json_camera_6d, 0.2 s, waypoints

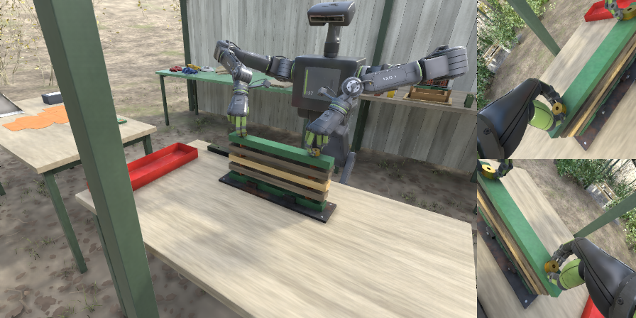R 15 -111 1066, 2 89 46, -17 46 -87, 19, tips 17 30 124, 24 65 126, 6 63 125, -9 41 58, -21 41 52. L 263 -31 910, 0 89 46, 86 -24 46, 19, tips 16 -30 124, 23 -63 125, 6 -65 125, -10 -41 57, -22 -41 52. Base. Camera 1399, 0 -89 -45
{"right": {"position": [0.015, -0.111, 1.066], "rotation": [0.986, 0.063, -0.155, -0.166, 0.457, -0.874], "gripper": 0.019, "thumb": [0.017, 0.030, 0.124], "index": [0.024, 0.065, 0.126], "middle": [0.006, 0.063, 0.125], "ring": [-0.009, 0.041, 0.058], "little": [-0.021, 0.041, 0.052]}, "left": {"position": [0.263, -0.031, 0.910], "rotation": [-0.514, -0.392, 0.763, 0.858, -0.236, 0.457], "gripper": 0.019, "thumb": [0.016, -0.030, 0.124], "index": [0.023, -0.063, 0.125], "middle": [0.006, -0.065, 0.125], "ring": [-0.010, -0.041, 0.057], "little": [-0.022, -0.041, 0.052]}, "base": [0.000, 0.000, 0.000]}

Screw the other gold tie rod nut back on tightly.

{"right": {"position": [0.016, -0.110, 1.066], "rotation": [0.895, 0.199, -0.400, -0.446, 0.416, -0.792], "gripper": 0.004, "thumb": [0.020, 0.040, 0.121], "index": [0.023, 0.056, 0.123], "middle": [0.006, 0.059, 0.124], "ring": [-0.010, 0.041, 0.057], "little": [-0.021, 0.041, 0.051]}, "left": {"position": [0.264, -0.029, 0.908], "rotation": [-0.247, -0.441, 0.863, 0.969, -0.116, 0.218], "gripper": 0.004, "thumb": [0.013, -0.048, 0.118], "index": [0.023, -0.054, 0.122], "middle": [0.006, -0.055, 0.122], "ring": [-0.010, -0.043, 0.056], "little": [-0.022, -0.041, 0.051]}, "base": [0.000, 0.000, 0.000]}
